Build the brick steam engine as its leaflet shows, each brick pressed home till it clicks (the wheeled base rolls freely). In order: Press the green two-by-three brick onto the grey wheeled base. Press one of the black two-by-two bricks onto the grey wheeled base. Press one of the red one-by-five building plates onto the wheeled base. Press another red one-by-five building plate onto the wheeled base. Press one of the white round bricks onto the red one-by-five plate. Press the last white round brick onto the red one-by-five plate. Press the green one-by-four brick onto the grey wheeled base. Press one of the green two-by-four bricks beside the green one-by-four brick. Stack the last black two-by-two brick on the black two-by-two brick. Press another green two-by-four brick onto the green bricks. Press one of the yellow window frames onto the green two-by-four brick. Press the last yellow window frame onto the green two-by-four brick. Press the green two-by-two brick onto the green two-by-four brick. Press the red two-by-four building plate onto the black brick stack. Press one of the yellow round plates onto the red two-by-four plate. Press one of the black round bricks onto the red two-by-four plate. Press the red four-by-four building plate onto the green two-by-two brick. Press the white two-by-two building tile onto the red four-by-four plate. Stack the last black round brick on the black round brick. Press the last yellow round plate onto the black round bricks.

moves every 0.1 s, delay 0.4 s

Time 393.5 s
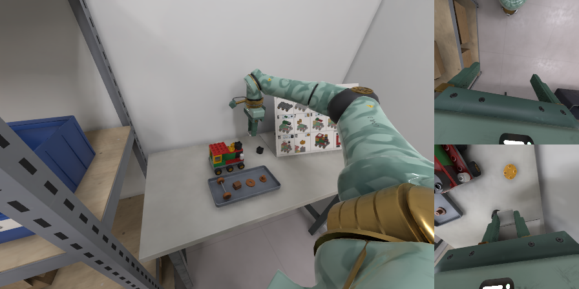C536 R537584388508600503483499599031e582534334 L399572165500600500521500402110e448511112 E458536

R457491463499495500500
R458494464499495501500
R465501470499496501500
R475508478
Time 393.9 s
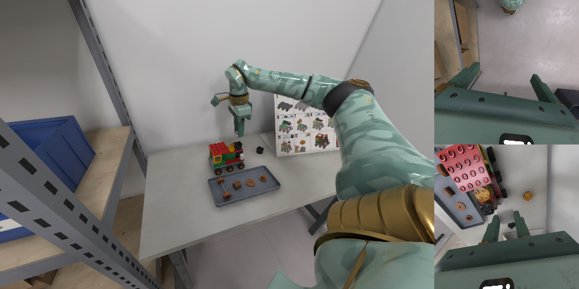C536 R519577373509600503475499597031e577530335 L399572165500600500521500402110e448511112 E458536

R487512488500499501500
R495512495
R499507499
hold
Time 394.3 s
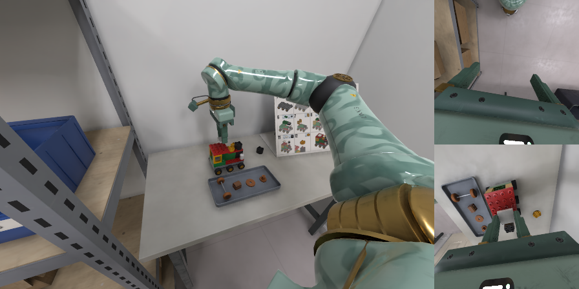C536 R503575360509600503469500595031e569528338 L399572165500600500521500402110e448511112 E458536

hold
hold
R500500501
hold
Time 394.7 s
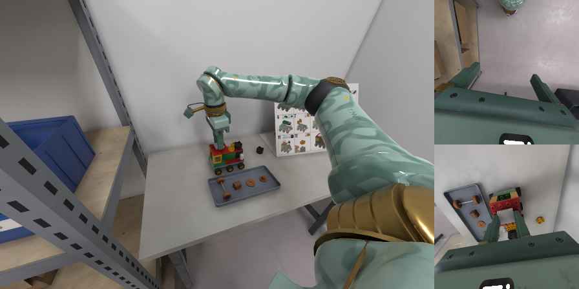C536 R501579358508600503468500595031e567530339 L399572165500600500521500402110e448511112 E458536

R500501501
R501502501
R502502500
R502503500
R502503499
R502502498
